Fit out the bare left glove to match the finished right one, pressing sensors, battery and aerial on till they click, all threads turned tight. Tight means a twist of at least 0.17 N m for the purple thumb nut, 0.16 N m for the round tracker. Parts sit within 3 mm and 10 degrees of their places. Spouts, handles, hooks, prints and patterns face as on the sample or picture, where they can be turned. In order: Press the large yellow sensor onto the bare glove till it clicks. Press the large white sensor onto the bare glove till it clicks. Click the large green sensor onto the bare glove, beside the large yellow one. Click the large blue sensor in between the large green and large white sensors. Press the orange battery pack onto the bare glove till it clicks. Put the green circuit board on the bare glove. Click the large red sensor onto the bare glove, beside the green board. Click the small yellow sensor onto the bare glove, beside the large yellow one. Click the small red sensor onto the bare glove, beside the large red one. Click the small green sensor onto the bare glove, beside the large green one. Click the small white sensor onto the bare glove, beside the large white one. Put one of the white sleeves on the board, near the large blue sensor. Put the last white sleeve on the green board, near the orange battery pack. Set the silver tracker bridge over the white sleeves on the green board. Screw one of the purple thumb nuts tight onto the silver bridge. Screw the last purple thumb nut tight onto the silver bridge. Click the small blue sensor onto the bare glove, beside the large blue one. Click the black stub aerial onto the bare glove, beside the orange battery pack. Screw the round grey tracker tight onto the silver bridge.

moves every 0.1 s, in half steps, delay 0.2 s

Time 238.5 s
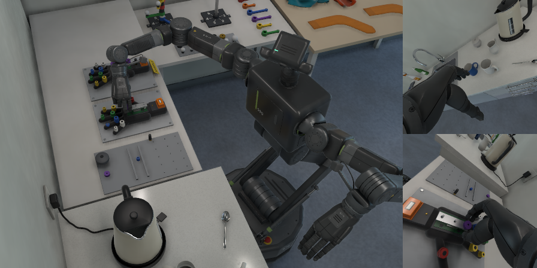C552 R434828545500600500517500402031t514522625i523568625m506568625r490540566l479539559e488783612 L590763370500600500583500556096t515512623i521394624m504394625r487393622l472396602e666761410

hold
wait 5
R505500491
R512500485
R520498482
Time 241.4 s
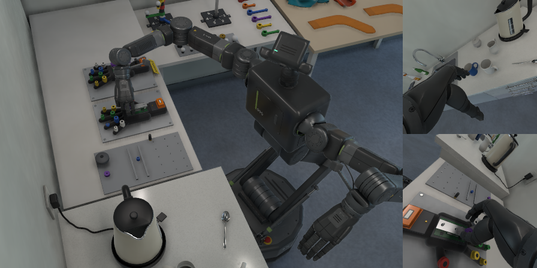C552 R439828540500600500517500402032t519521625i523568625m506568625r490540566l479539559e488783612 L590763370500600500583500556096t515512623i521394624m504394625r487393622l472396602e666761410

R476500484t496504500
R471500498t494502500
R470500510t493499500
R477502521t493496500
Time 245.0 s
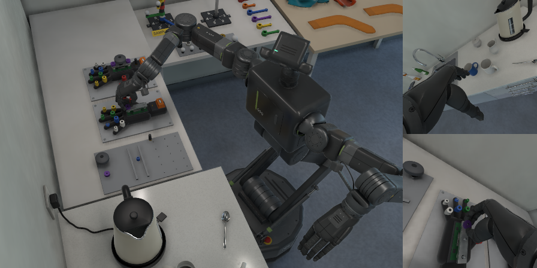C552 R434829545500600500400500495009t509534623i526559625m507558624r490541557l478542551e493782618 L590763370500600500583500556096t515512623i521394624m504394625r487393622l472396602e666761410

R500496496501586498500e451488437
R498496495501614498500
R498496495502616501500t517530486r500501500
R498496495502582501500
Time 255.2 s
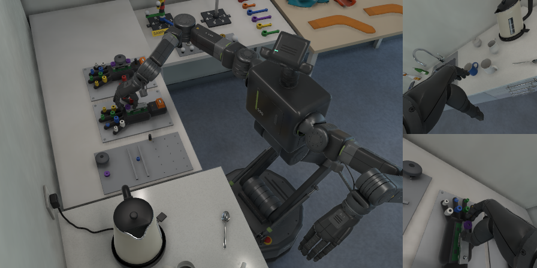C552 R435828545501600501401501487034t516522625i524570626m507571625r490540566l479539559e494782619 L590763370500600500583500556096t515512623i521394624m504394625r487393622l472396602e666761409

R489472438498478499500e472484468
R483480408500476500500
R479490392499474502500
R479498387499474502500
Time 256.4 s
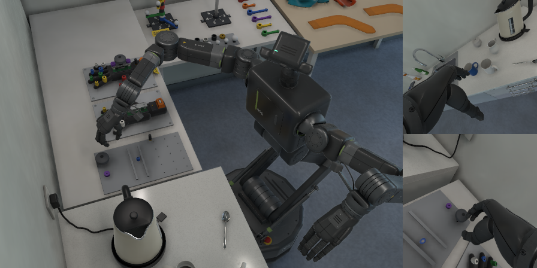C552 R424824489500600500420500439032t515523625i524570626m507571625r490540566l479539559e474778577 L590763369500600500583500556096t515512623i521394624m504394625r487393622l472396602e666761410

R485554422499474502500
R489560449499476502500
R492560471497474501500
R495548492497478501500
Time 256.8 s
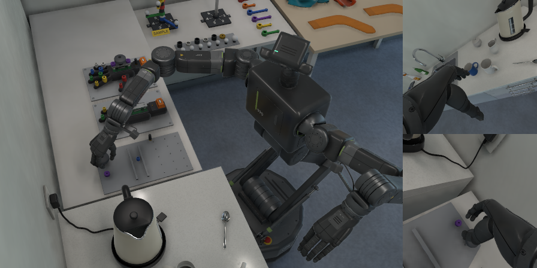C552 R421834472500600500433500426032t515523625i524570626m507571625r490540566l479539559e473784561 L590763369500600500583500556096t515512623i521394624m504394625r487393622l472396602e666761410

R498532499497482501500
R501516503
R501504503499496502500
hold
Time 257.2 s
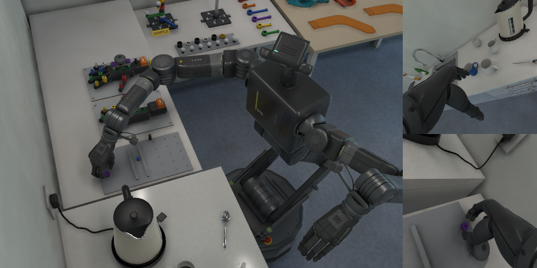C552 R421842471499600499442498418032t515523625i524570626m507571625r490540566l479539559e473789559 L590763369500600500583500556096t515512623i521394624m504394625r487393622l472396602e666761410

hold
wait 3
R500496504
hold
R500496504
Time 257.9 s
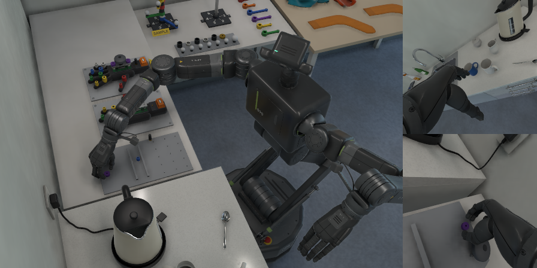C552 R421842471499600499443498418032t515523625i524570626m507571625r490540566l479539559e473789559 L590763369500600500583500556096t515512623i521394624m504394625r487393622l472396602e666761410

hold
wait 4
R499508502e499498497
R499516502
R499518502
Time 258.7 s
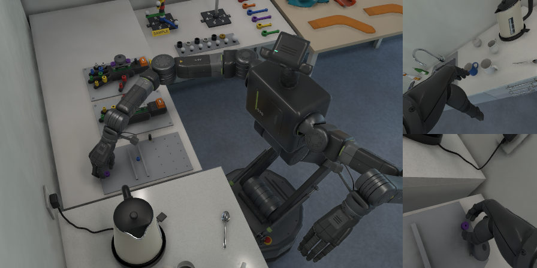C552 R421842471499600499443498418032t515523625i524570626m507571625r490540566l479539559e473789560 L590763369500600500583500556096t515512623i521394624m504394625r487393622l472396602e666761410

R501512503
R501506503
hold
hold
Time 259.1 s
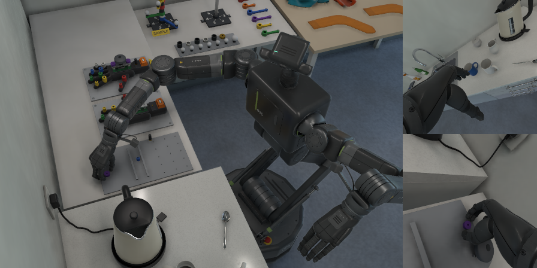C552 R421845471499600499443498418032t515523625i524570626m507571625r490540566l479539559e473790559 L590763369500600500583500556096t515512623i521394624m504394625r487393622l472396602e666761410

Rt500505500i500494500m500496501
hold
Rt500505500i500494500m500495500
Rt500505500i500494500m500494500
Rt500505500i500494500m500494500
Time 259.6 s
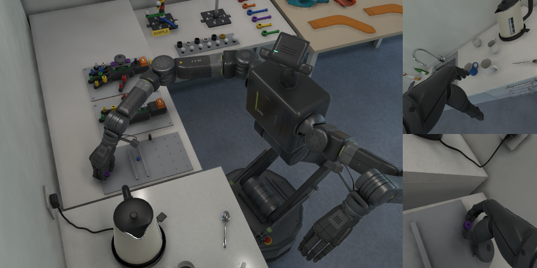C552 R421845471499600499443498418024t515527625i524565626m507567626r490540566l479539559e473790559 L590763369500600500583500556096t515512623i521394624m504394625r487393622l472396602e666761410

Rt500505500i500494500m500494500
Rt500502499i500498499m500498499
Rt501510497i499496498m499496498r500500499l500500499
Rt502518494i498493497m499493496r500500497l501500497
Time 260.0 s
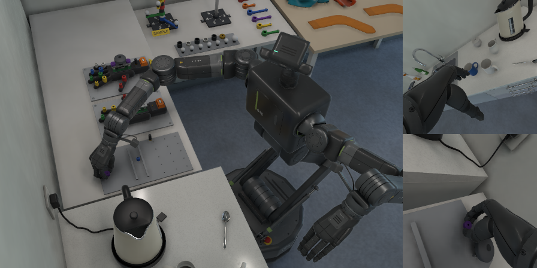C552 R421845471499600499443498418016t515530625i524560626m507562626r490540566l479539559e473790559 L590763369500600500583500556096t515512623i521394624m504394625r487393622l472396602e666761410

Rt502522493i498490497m499491496
R501490503500498500500t502520493r500500497l501501497
R501476503i498489496m500491496r500500497
R502454507498496499500r500500497l500500498
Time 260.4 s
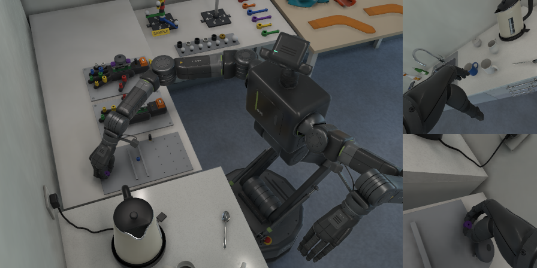C552 R421845471499600499443498418014t515532624i524560626m506561625r490540563l479539557e473790559 L590763369500600500583500556096t515512623i521394624m504394625r487393622l472396602e666761410

R506432517498492499500r500500497l500500498
R514418537500490500500
R522418562500490500500r500501497l500501498e500462566
R530430584501490498500e506466590
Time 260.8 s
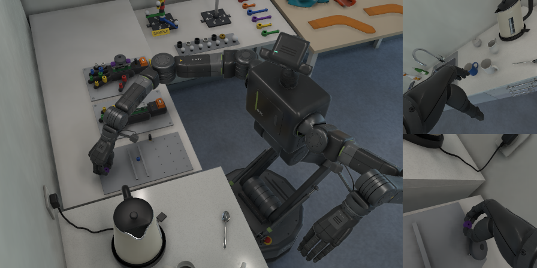C552 R421835473499600498446498416013t515532624i524559625m506561625r490540560l479540554e473786564 L590763369500600500583500556096t515512623i521394624m504394625r487393622l472396602e666761410

R537448600501490498500
R541466605501490498500t501519493r499501499l500501499
R540478609500490500500
R541488612500488500500
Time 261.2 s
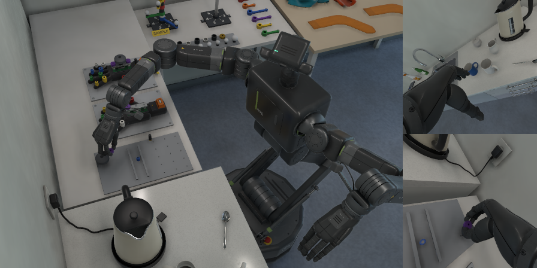C552 R427823489499600499452498413013t515532624i524559625m506561625r490541557l479541552e475781583 L590763369500600500583500556096t515512623i521394624m504394625r487393622l472396602e666761410

R541496612501488498500t503519494r500501499l500501499
R541498612501490498500
R541500612501490498500
R543500613501490498500
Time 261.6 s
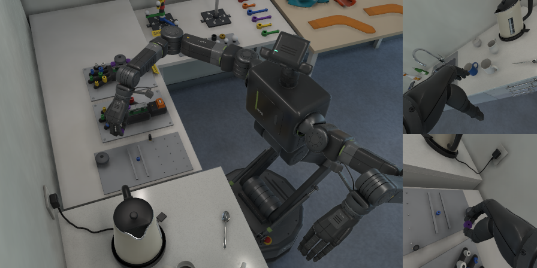C552 R435821510498600498458498409013t514532624i524559625m506561625r490542556l478542551e483782604 L590763369500600500583500556096t515512623i521394624m504394625r487393622l472396602e666761410

R542500610501490498500
R541500607501490498500
R538500602501488498500
R532504589501488498500
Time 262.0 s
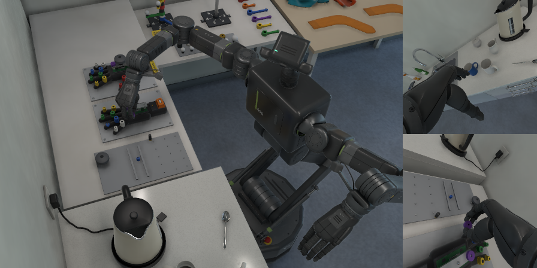C552 R444821532499600498464498407013t514532624i524559625m506561625r490542556l478542551e496783621 L590763370500600500583500556096t515512623i521394624m504394625r487393622l472396602e666761410

R526508572501490498500
R518512549501492498500
R509516527500492500500
R503516510
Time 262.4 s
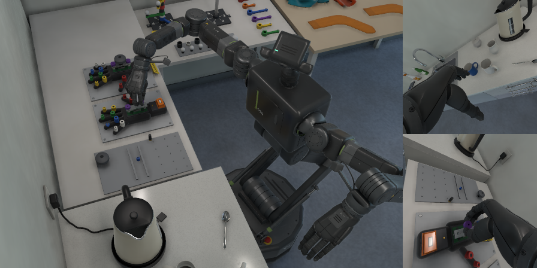C552 R450822549499600498471498404013t514532624i524559625m506561625r490542556l478542551e506782631 L590763370500600500583500556096t515512623i521394624m504394625r487393622l472396602e666761410

R499510502
R498502499501500498500
R498500499
hold
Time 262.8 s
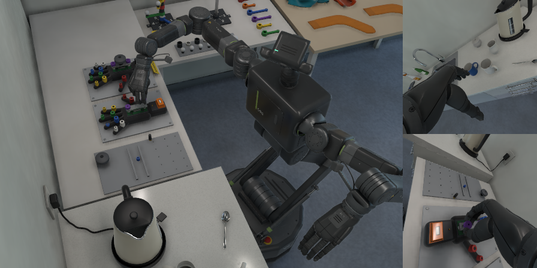C552 R451824551499600498474498403013t514532624i524559625m506561625r490542556l478542551e507782631 L590763370500600500583500556096t515512623i521394624m504394625r487393622l472396602e666761410

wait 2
R499500497
R498500495
hold
R499500497
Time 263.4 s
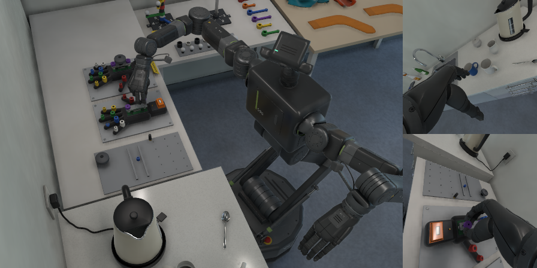C552 R451824551500600499474499403013t514532624i524559625m506561625r490542556l478542551e507782631 L590763370500600500583500556096t515512623i521394624m504394625r487393622l472396602e666761410

Rt504520493r500501500
hold
hold
hold
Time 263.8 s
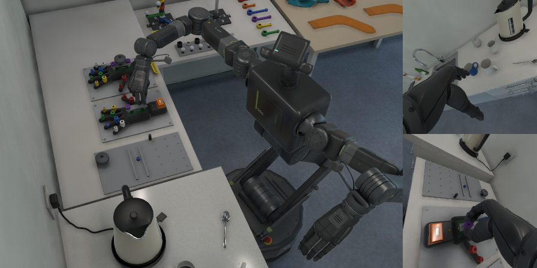C552 R451824550500600499474499403013t515532624i524559625m506561625r490543556l478542551e507782631 L590763370500600500583500556096t515512623i521394624m504394625r487393622l472396602e666761410

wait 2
R499504502
R499510502
R499518502
R500520500
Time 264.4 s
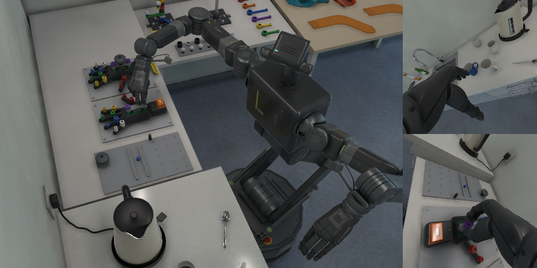C552 R451825551500600499474499403013t515532624i524559625m506561625r490543556l478542551e507782631 L590763370500600500583500556096t515512623i521394624m504394625r487393622l472396602e666761410

R500514500
hold
hold
R502500490502484501500t502515495i498492497m500493497
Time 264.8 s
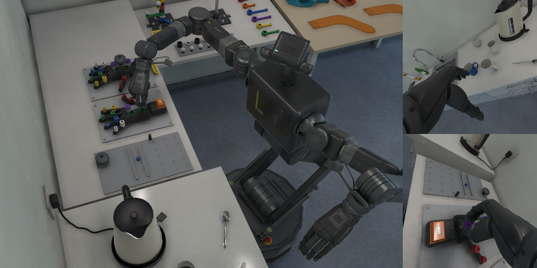C552 R451828551500600498474498403013t515532624i524559625m506561625r490543556l478542551e507783631 L590763370500600500583500556096t515512623i521394624m504394625r487393622l472396602e666761410

R506500479503468499500t501505499i499497499m500498499
R514498473503458499500t500500499i500501500m500501500
R520498471501458498500t501501500i501504501m500503501
R518500470500458500500t501503499i501505501m500504501
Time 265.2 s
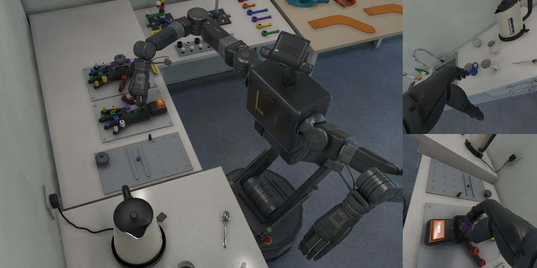C552 R452828549500600500487500401016t514527625i523557624m506560624r490543556l478542551e504783629 L590763370500600500583500556096t515512623i521394624m504394625r487393622l472396602e666761409

R511500472500460500500t500504499i500504500m500503500
R497498473500470500500t499502499i500507500m500505500r500499501l500499501
R486498475t497501499r500500503l501498504e472496477
R475498482m500503500r500499504l500499503
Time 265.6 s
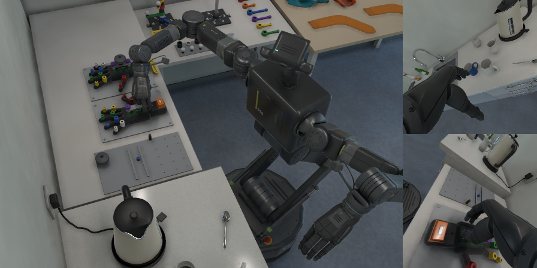C552 R455828545500600500514500401024t518525625i524562625m506564625r490543556l478542551e498784624 L590763370500600500583500556096t515512623i521394624m504394625r487393622l472396602e666761410

R469498492t492500499i500502500r500497504l501498505
R467502507t491497500r500498504l500500503
R471502519t492494501r500498504l500500503
R482502525t494492501r500500502l500500502
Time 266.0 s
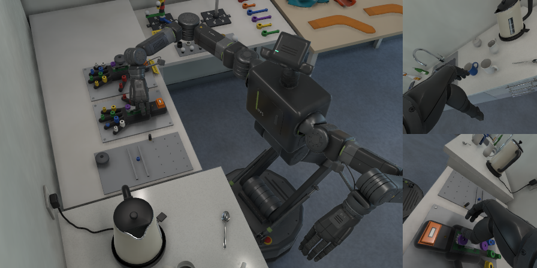C552 R451828541500600500517500401023t517530623i524568625m506568625r490540561l478540556e495783621 L590763369500600500583500556096t515512623i521394624m504394625r487393622l472396602e666761410

R496502528t498491501r500500502
R508500524t500494501r500500502
R517498517t503498501r500500502l501500501
R524498509t504500501
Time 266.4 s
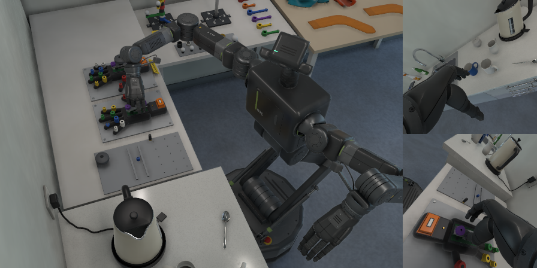C552 R449828546500600500517500401030t510523624i524568625m506568625r490540564l478540558e497783622 L590763370500600500583500556096t515512623i521394624m504394625r487393622l472396602e666761410

R527500502t504502501l500499501
R524500492500498500500t505504500
R519498484t506506500
R509498476t505507499
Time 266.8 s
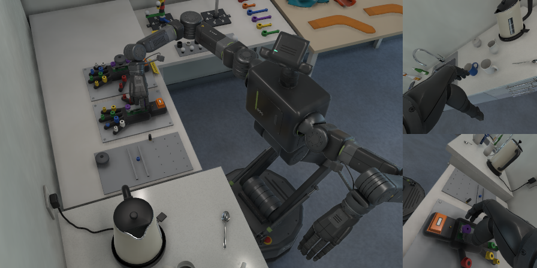C552 R453828548500600500517500401035t511518625i524568625m506568625r490540566l479539559e499783625 L590763370500600500583500556096t515512623i521394624m504394625r487393622l472396602e666761410

R501498470t503509499
R487498472t501510498
R477498476t498509498
R470500489t495506499
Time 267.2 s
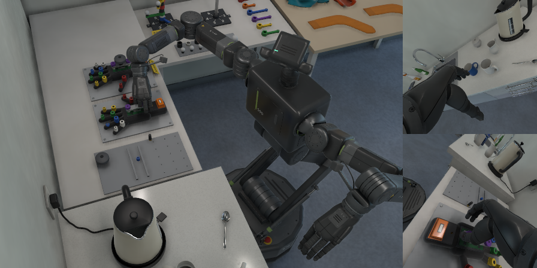C552 R455828544500600500518500402032t520521625i524568625m506568625r490540566l478539560e498784623 L590763370500600500583500556096t515512623i521394624m504394625r487393622l472396602e666761410

R468500501t493502500
R471502515t493498500
R479502522t494495501
R490502526t495492501
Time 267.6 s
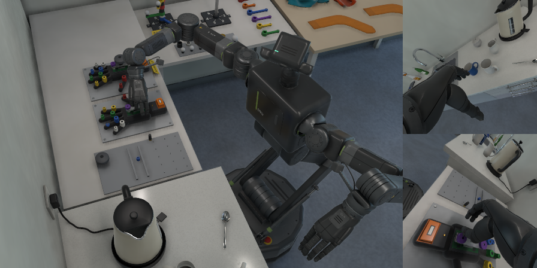C552 R450828542500600500518500402020t518533623i524568625m506568625r490540566l478539560e495784620 L590763369500600500583500556096t515512623i521394624m504394625r487393622l472396602e666761410

R501502526t497490502
R513502522t500488502
R524500516t502490502
R528500506t505492502
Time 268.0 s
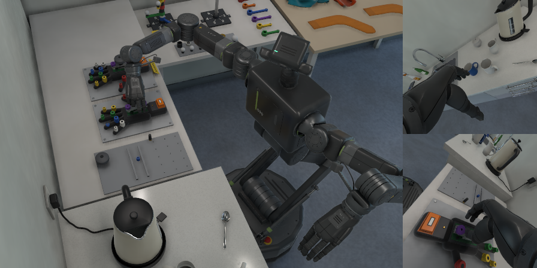C552 R449828546500600500518500402024t510529623i524568625m506568625r490540566l478539560e497784623 L590763369500600500583500556096t515512623i521394624m504394625r487393622l472396602e666761410

R529498498t507497501
R522500487t508501501
R514498480t506505500
R501500475t503506499
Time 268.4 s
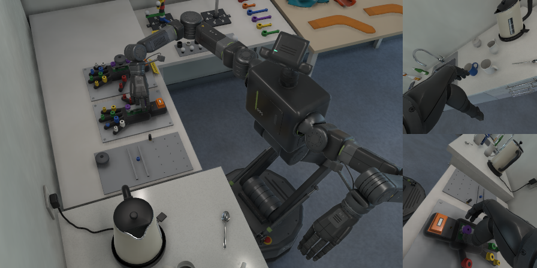C552 R454828548500600500518500402036t513517625i524568625m506568625r490540566l478539560e499784625 L590763370500600500583500556096t515512623i521394624m504394625r487393622l472396602e666761410

R491498473t501507499
R481500478t499507499
R473498486t496507499
R467500498t492506499
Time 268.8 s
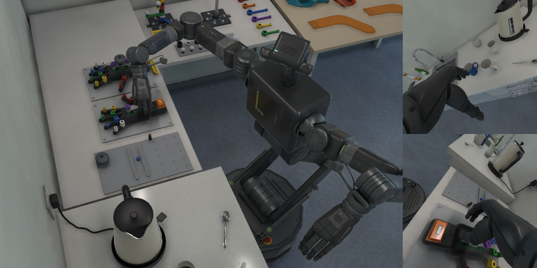C552 R455828543500600500518500402033t522520625i524568625m506568625r490540566l478539560e497784623 L590763370500600500583500556096t515512623i521394624m504394625r487393622l472396602e666761410

R467500509t490501500
R475502521t490497500
R487502529t493494501
R502502541t496492501
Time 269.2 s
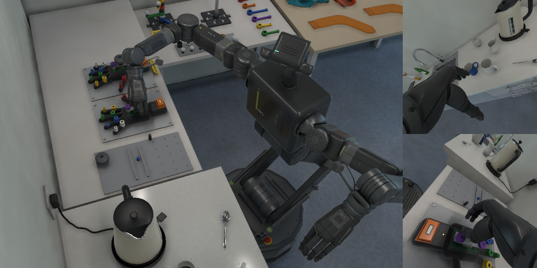C552 R450828542500600500518500402021t517532623i524568625m506568625r490540566l478539560e495784620 L590763369500600500583500556096t515512623i521394624m504394625r487393622l472396602e666761410

R515500546t499492501
R515500534t502492501
Rt504495501
Rt504501501
